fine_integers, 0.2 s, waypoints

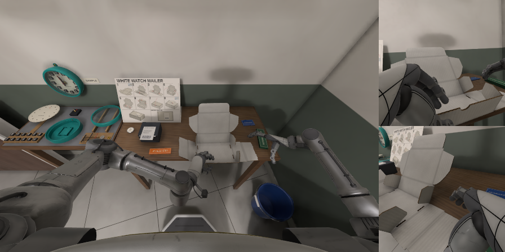R 502 -393 846, -27 58 -77, 91 42 0, 104, tips 6 -39 115, 25 143 112, 6 142 112, -12 143 108. L 418 -113 860, 33 -64 -70, -88 5 -46, 27, tips 15 -29 134, 24 -72 135, 6 -72 135, -12 -72 131. Base. Head 0 49. Camera 133 -3 1478, 66 0 -75, 0 -100 0
50191,-39347,84564,-13540,-21130,-4919,10370,570,-3936,11454,2521,14253,11219,619,14250,11207,-1162,14302,10814,41798,-11279,86041,17232,-21585,11481,2660,1507,-2926,13396,2445,-7204,13549,623,-7206,13486,-1150,-7241,13101,0,0,0,4,8496

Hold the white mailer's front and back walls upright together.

50175,-39355,84588,-13542,-21135,-4915,10370,525,-3977,11448,2512,14221,11228,616,14283,11267,-1149,14327,10886,40811,-9591,88217,17870,-21242,11418,2782,1508,-2778,13395,2444,-7278,13549,622,-7258,13485,-1151,-7395,13101,5,2,3,2,8497
